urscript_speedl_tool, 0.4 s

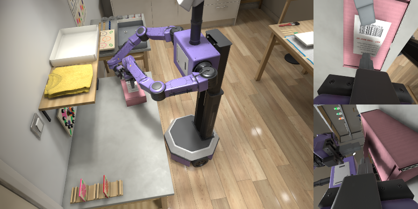R -275 1045 1206, 65 18 -74, -9 98 16, 0. L -234 1034 1121, -2 100 -1, 96 2 28, 0. Base. Camera 1150, -4 74 67, 100 6 0

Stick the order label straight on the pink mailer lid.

speedl(in_tool([0.001, 0.021, 0.003, -0.01, 0.00, 0.01]), a=5) # right
rq_move(255) # right
speedl(in_tool([0.000, 0.002, 0.067, 0.00, 0.00, 0.00]), a=5) # left
rq_move(255) # left
set_base([0.000, 0.000, 0.000])
